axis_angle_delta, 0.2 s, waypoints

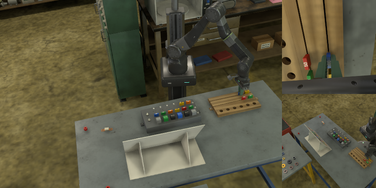R 397 392 39, 0 0 -100, -97 -24 0, 8. Base. Camera 1976 -102 1406, -76 -8 -64, -2 100 -9

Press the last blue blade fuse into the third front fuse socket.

position: 0.0 0.0 0.8; gripper: 0.0
base: 0.0 0.0 0.0
